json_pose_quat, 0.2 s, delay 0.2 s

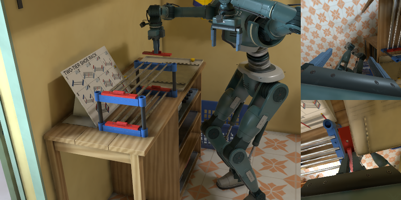R 473 -145 238, 0 -1 -100, -65 -76 1, 11. L 300 280 352, -1 0 -100, 48 -88 0, 110. Base. Camera 1023 1575 784, -25 -87 -42, -95 30 -5
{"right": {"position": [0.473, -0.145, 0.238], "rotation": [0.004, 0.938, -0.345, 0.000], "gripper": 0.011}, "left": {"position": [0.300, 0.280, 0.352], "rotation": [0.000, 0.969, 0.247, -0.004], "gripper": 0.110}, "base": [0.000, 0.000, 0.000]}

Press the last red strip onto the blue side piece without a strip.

{"right": {"position": [0.474, -0.138, 0.240], "rotation": [0.000, 0.942, -0.335, -0.002], "gripper": 0.000}, "left": {"position": [0.300, 0.279, 0.352]}}
